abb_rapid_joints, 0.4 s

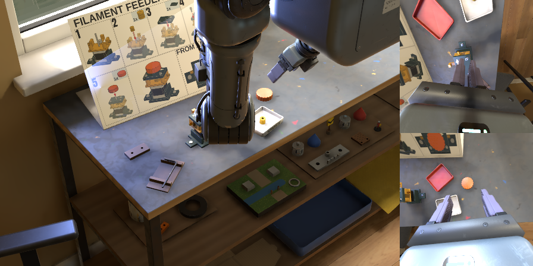R joints 13 52 -69 108 2 -52 -109, 389 -215 125, 53 5 -85, 9 -100 0, 67. L joints 7 -4 -36 81 10 -89 97, 407 0 120, 2 0 -100, -94 33 -2, 13. Torso joints 713. Base. Camera -629 799 1148, 61 -44 -66, -60 -80 -2
T_ROB_R: MoveAbsJ [13.1,51.7,-68.5,108.3,2.1,-51.6,-109.2], vmax, fine, tool0;
T_ROB_R: g_MoveTo 67.5;
T_ROB_L: MoveAbsJ [6.9,-4.4,-36.3,81.2,10.2,-88.5,97.0], vmax, fine, tool0;
T_ROB_L: g_MoveTo 13.0;
Set_torso [712.7];
Set_base [0.0,0.0,0.0];

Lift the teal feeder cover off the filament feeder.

T_ROB_L: MoveAbsJ [7.1,0.9,-38.2,85.4,-8.4,-85.0,73.0], vmax, fine, tool0;
Set_base [-0.1,0.1,0.0];
